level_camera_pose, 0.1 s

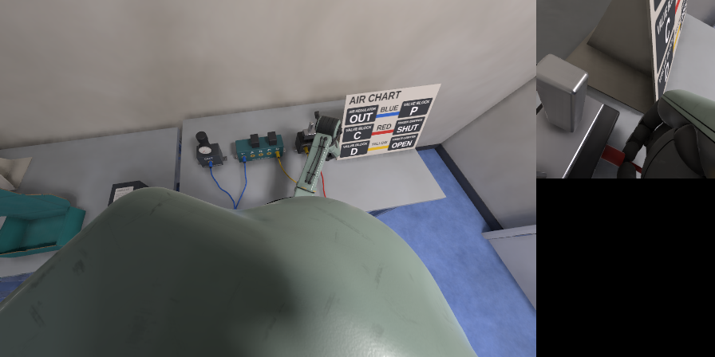R 241 734 490, -35 93 12, 94 34 9, 0, tips 21 44 128, 25 66 131, 8 54 76, -13 52 68. Base. Camera 1617, 0 90 44, 100 0 0
R560683372465593512594534509000t500500500i500500500m500500500r500500500 B500500500

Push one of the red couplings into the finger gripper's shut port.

Rt503515492i504483490
